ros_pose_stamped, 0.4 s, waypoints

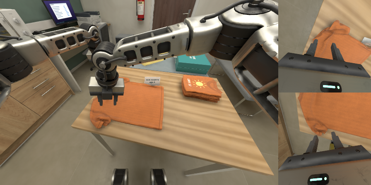R 367 133 139, 4 22 -97, 20 -96 -21, 45. L 619 209 140, 15 -2 -99, 4 -100 3, 45. Base. Head 0 46. Camera 121 0 452, 70 0 -72, 0 -100 0
right_pose: {position: {x: 0.3671, y: 0.1325, z: 0.1389}, orientation: {x: -0.989, y: -0.096, z: -0.030, w: 0.110}}
right_gripper: {position: 0.0446}
left_pose: {position: {x: 0.6185, y: 0.2086, z: 0.1401}, orientation: {x: 0.997, y: 0.019, z: 0.074, w: 0.014}}
left_gripper: {position: 0.0454}
base: {forward: 0.0000, left: 0.0000, turn_left: 0.000}
head: {pan: 0.002, tilt: 0.799}

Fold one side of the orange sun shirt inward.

right_pose: {position: {x: 0.3399, y: 0.0073, z: 0.1527}, orientation: {x: -0.945, y: -0.323, z: -0.027, w: 0.051}}
left_pose: {position: {x: 0.5570, y: 0.2233, z: 0.1718}, orientation: {x: 0.981, y: 0.190, z: 0.037, w: 0.013}}
head: {pan: 0.000, tilt: 0.796}
